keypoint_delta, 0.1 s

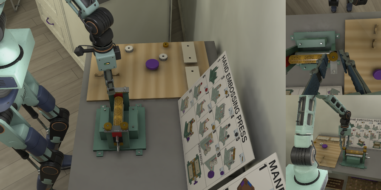R -149 892 819, 1 100 0, -24 0 97, 36. Base. Camera 1046, -3 76 65, 100 3 0

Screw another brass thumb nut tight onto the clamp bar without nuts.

R500500500523500512477500488 B500500500
